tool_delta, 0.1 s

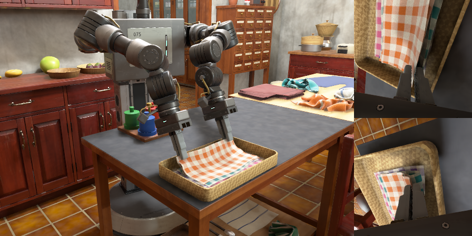R 11 363 794, 28 91 -32, -60 42 68, 2. L 162 362 924, 28 91 -32, -61 42 67, 7. Base. Camera 418, 0 30 95, 100 1 0

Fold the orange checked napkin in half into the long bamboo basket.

R500500500500500500528 L500500500500500500523 B500500500
